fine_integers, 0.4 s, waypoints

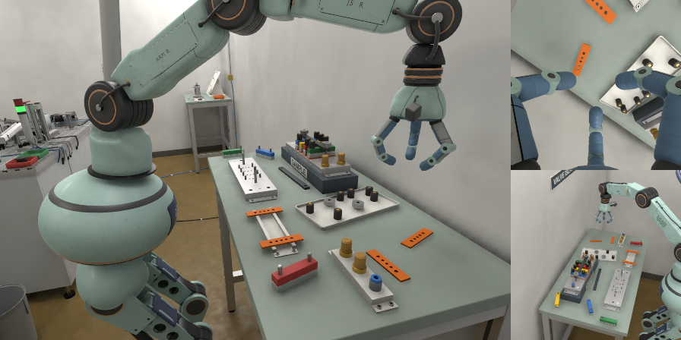R 533 -348 182, -2 1 -100, -26 97 1, 49, tips 0 -33 135, 28 16 134, -28 16 134. Base. Camera 116 -816 390, 21 91 -35, 97 -24 -4
53256,-34847,18169,4057,-30967,-172,4904,0,-3286,13530,2800,1618,13389,-2802,1616,13391,0,0,0

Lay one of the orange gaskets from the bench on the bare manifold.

57619,-34631,7174,5166,-30916,-44,3876,0,-2997,13380,2433,1406,13160,-2433,1405,13162,-11,27,0
